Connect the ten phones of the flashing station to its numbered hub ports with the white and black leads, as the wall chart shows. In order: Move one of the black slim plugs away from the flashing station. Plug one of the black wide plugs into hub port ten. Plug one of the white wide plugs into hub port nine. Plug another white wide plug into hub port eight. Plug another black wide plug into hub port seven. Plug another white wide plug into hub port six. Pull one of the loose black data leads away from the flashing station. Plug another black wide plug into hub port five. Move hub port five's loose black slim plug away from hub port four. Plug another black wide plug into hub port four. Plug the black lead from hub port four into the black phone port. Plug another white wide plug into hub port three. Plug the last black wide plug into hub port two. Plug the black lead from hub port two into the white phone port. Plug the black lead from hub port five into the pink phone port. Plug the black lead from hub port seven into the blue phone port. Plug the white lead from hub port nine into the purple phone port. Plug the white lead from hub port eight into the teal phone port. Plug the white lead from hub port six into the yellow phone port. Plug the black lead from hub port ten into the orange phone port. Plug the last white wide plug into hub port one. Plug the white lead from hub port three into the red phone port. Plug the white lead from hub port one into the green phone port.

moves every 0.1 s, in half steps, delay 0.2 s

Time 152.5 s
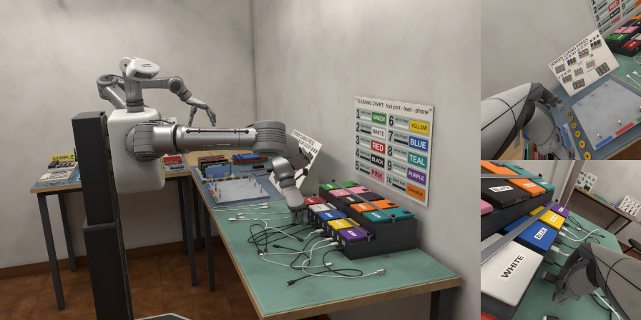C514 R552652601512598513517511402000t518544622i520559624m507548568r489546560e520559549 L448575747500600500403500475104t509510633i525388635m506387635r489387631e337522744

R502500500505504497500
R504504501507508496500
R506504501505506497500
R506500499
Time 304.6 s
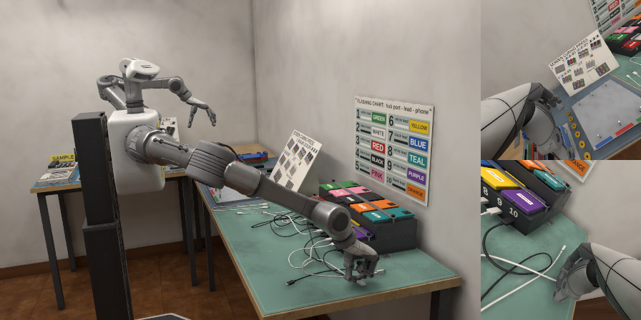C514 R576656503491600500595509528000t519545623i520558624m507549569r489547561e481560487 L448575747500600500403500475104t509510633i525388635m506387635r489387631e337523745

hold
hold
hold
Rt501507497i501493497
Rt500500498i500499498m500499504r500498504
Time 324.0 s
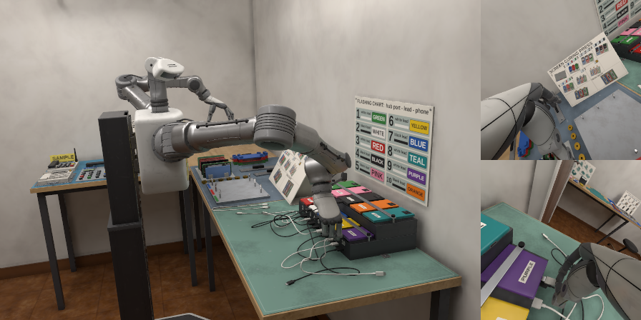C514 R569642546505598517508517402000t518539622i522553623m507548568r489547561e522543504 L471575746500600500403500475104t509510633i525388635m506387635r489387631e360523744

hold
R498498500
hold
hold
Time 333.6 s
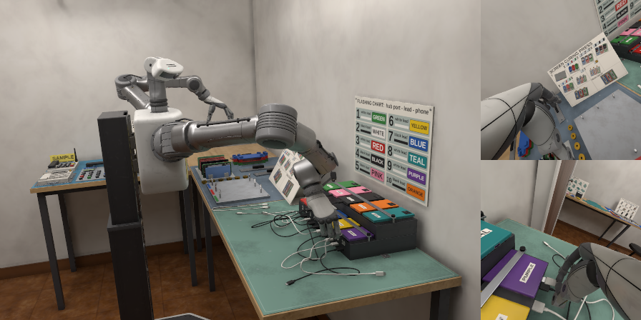C514 R569641546521597508512506401000t518539622i522553623m507548568r489547561e523543507 L471575746500600500403500475104t509510633i525388635m506387635r489387631e360523744

R489498496
hold
hold
hold
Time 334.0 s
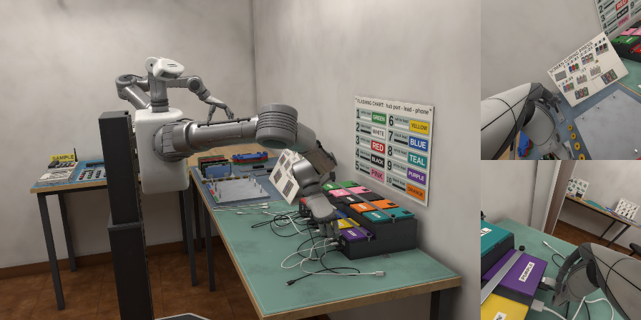C514 R568641546521597509513506401000t518539622i522553623m507548568r489547561e523542506 L471575746500600500403500475104t509510633i525388635m506387635r489387631e360523743

hold
hold
hold
hold
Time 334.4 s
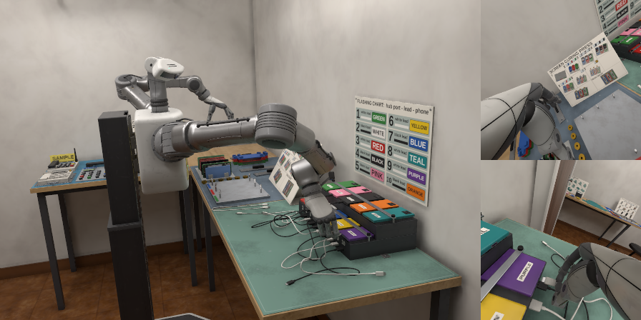C514 R568641546521597509512506401000t518539622i522553623m507548568r489547561e523542506 L471575746500600500403500475104t509510633i525388635m506387635r489387631e360523743

R497500497507502503500
R499502496514504505500
R501502496515504505500
R501502496515502505500
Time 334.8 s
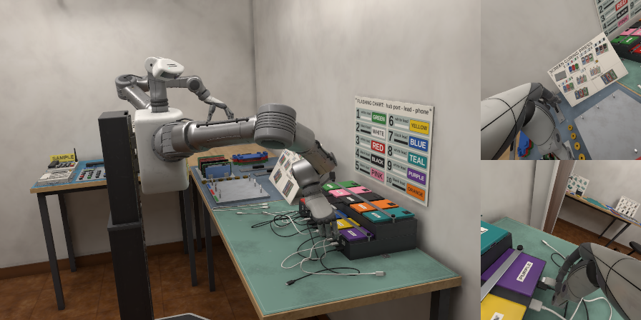C514 R568641546520597510512508401000t518539622i522553623m507548568r489547561e522542505 L471575746500600500403500475104t509510633i525388635m506387635r489387631e360523743

R501502498511502504500
R504500499
R506498501
R506498501
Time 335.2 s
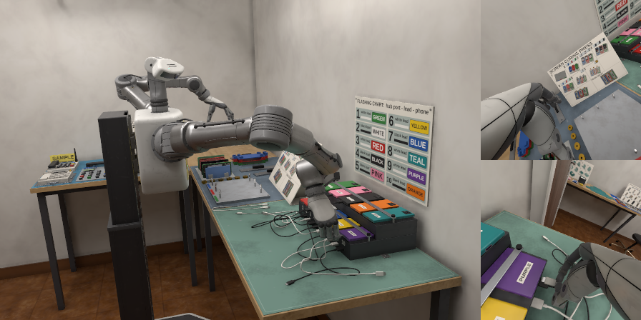C514 R569642546517597520509519402000t518539622i522553623m507548568r489547561e519542501 L471575746500600500403500475104t509510633i525388635m506387635r489387631e360523743

R506498501
R507498503
R507498503
hold
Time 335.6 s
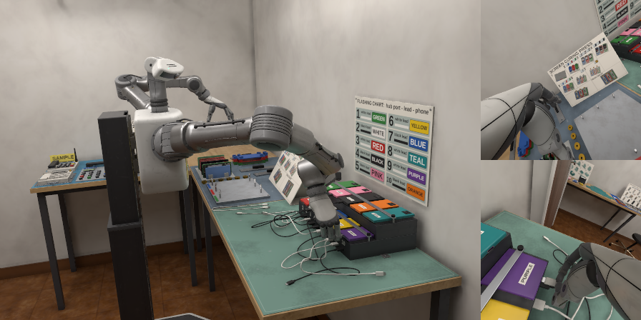C514 R569642546517597520509518402000t518539622i522553623m507548568r489547561e519543502 L470575746500600500403500475104t509510633i525388635m506387635r489387631e360523743

hold
hold
hold
R500496500
R496496499
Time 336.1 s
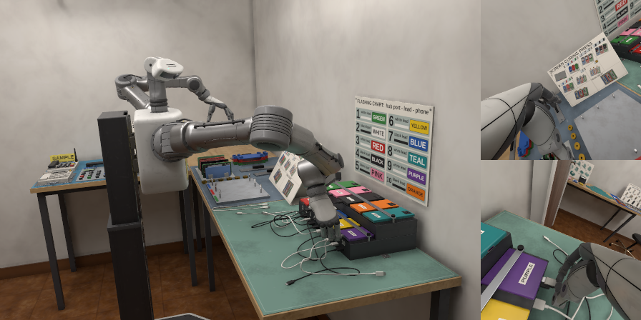C514 R569642546517597520509518402000t518539622i522553623m507548568r489547561e520543502 L471575746500600500403500475104t509510633i525388635m506387635r489387631e360523744

R491498498
R489498496
hold
hold
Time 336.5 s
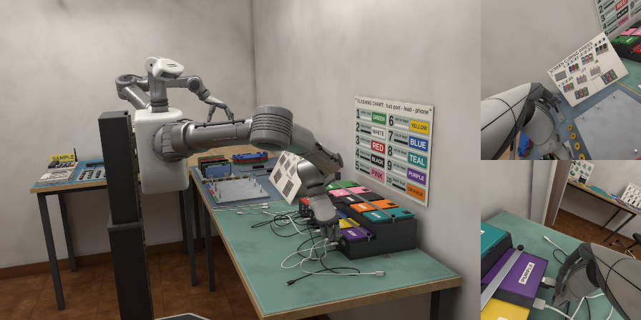C514 R569642546517596520509519402000t518539622i522553623m507548568r489547561e519543501 L471575746500600500403500475104t509510633i525388635m506387635r489387631e360523744

hold
hold
hold
hold
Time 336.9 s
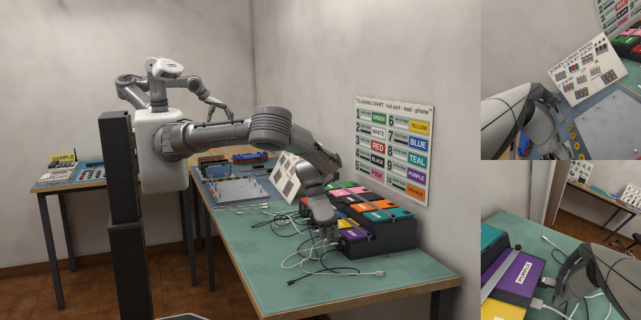C514 R568642546517596520509519402000t518539622i522553623m507548568r489547561e519542501 L471575746500600500403500475104t509510633i525388635m506387635r489387631e360523743

hold
R498496500502496500500
R500494500504494499500
R502494500
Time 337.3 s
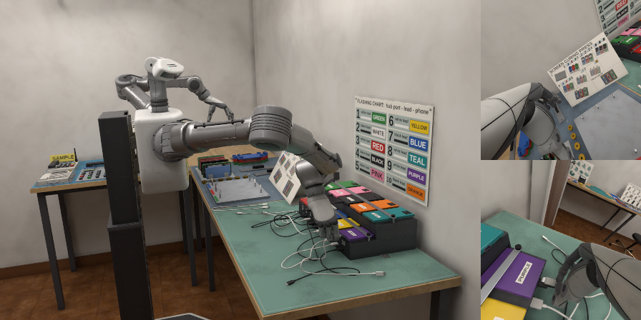C514 R568642546517596520509519402000t518539622i522553623m507548568r489547561e519542501 L471575746500600500403500475104t509510633i525388635m506387635r489387631e360523743

R504496501
R507498503
R507500503
R506500501
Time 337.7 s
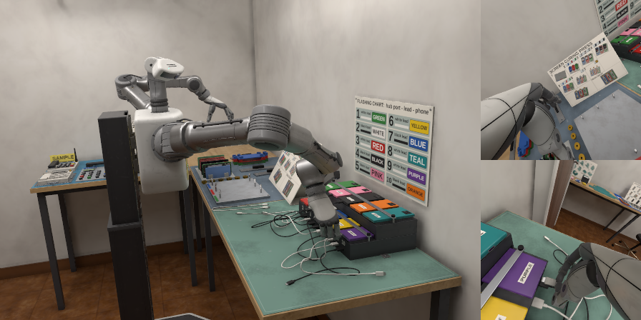C514 R569641546517596522511520403000t518539622i522553623m507548568r489547561e518542500 L471575746500600500403500475104t509510633i525388635m506387635r489387631e360523743

R506498501
hold
hold
hold
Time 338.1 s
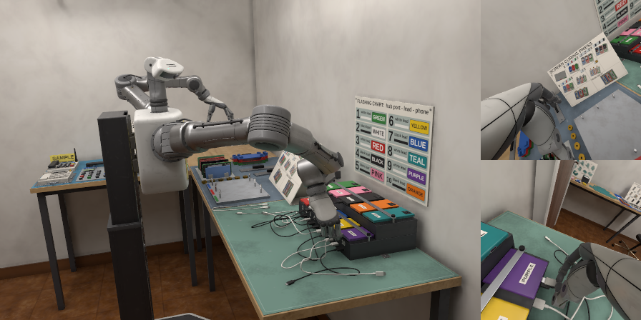C514 R569641546517596522511520403000t518539622i522553623m507548568r489547561e518542501 L470575746500600500403500475104t509510633i525388635m506387635r489387631e360523743

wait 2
R500498500
R494498499
R489498498
R489498496
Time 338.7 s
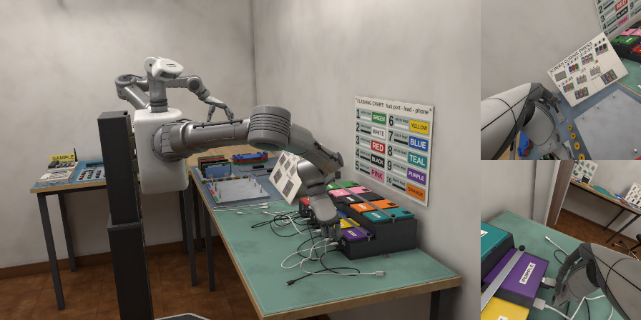C514 R569641546517596522512520403000t518539622i522553623m507548568r489547561e518542501 L471575746500600500403500475104t509510633i525388635m506387635r489387631e360523744

hold
hold
hold
hold
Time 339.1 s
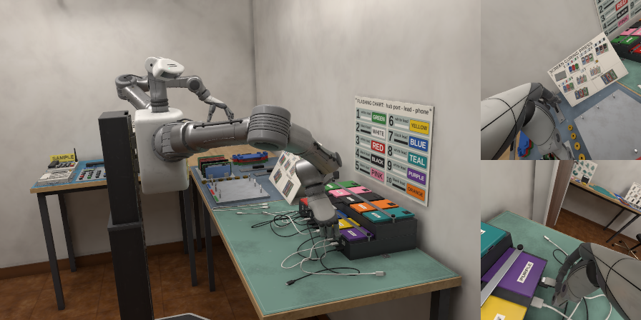C514 R568641546517596522512520403000t518539622i522553623m507548568r489547561e518542500 L471575746500600500403500475104t509510633i525388635m506387635r489387631e360523743

hold
hold
R498500500496502499500
R498504500491506498500
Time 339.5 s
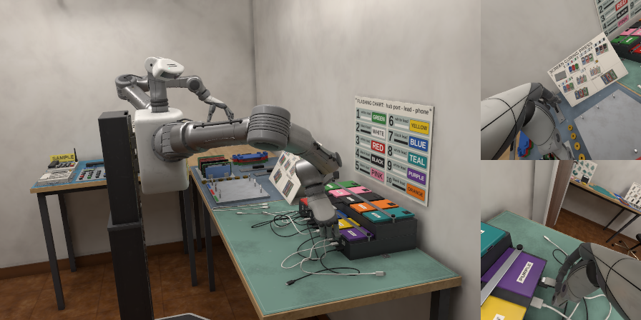C514 R568641546517596522511520403000t518539622i522553623m507548568r489547561e517542500 L471575746500600500403500475104t509510633i525388635m506387635r489387631e360523743

R502504501493504497500
R504500501
R506498501
R506498501
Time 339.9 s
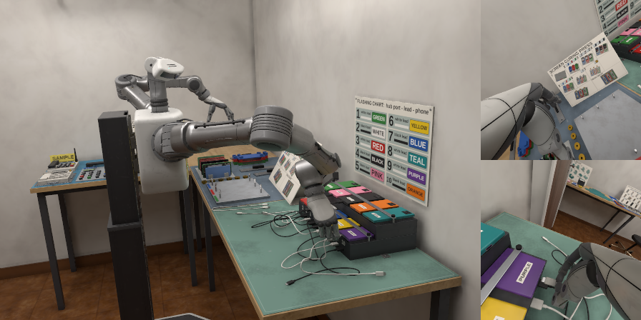C514 R568642546518597518509516402000t518539622i522553623m507548568r489547561e520543502 L471575746500600500403500475104t509510633i525388635m506387635r489387631e360523743

R506500501
R507498503
R507498503
hold
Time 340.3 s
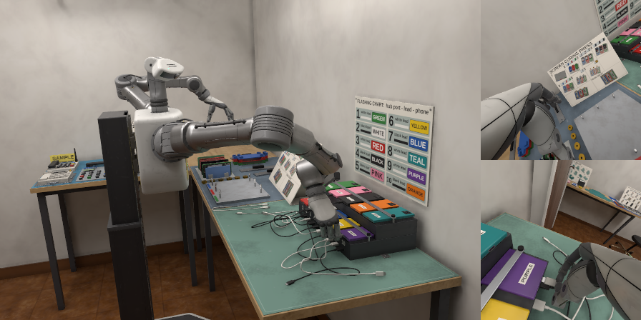C514 R569642546518597517509516402000t518539622i522553623m507548568r489547561e520543502 L470575746500600500403500475104t509510633i525388635m506387635r489387631e360523743

hold
hold
hold
R500496500
R495496497
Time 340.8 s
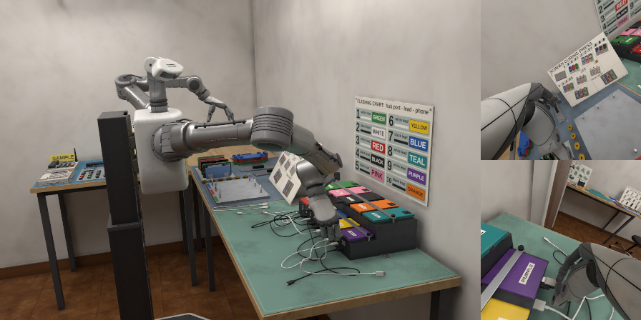C514 R569642546518597517509516402000t518539622i522553623m507548568r489547561e520543503 L471575746500600500403500475104t509510633i525388635m506387635r489387631e360523744

R491498498
R489500496e501494504
Re500496502
hold
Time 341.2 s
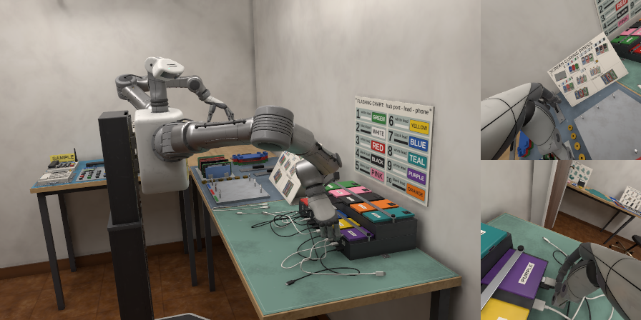C514 R569642546519597517510516402000t518539622i522553623m507548568r489547561e520543502 L471575746500600500403500475104t509510633i525388635m506387635r489387631e360523744

hold
hold
hold
R498498499509500502500
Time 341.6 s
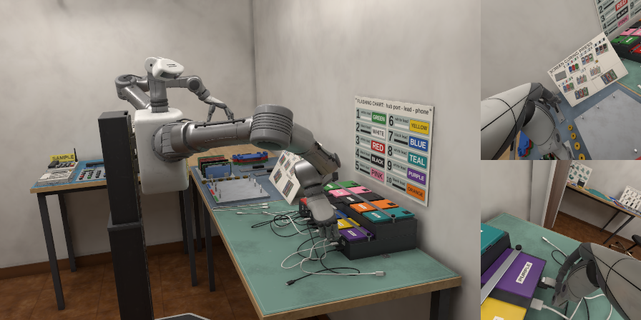C514 R568642546519597517509516402000t518539622i522553623m507548568r489547561e520542502 L471575746500600500403500475104t509510633i525388635m506387635r489387631e360523743

R497498497517500504500
R499498494519500504500
R501498494519498504500
R501498498
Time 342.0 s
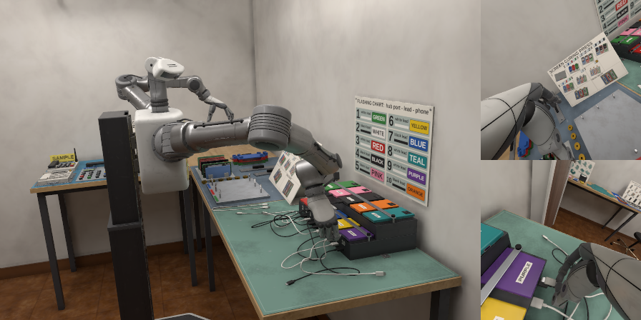C514 R568642546517596523509522403000t518539622i522553623m507548568r489547561e517542500 L471575746500600500403500475104t509510633i525388635m506387635r489387631e360523743

R502500500504500501500
R507500503
R507498503
R504498501
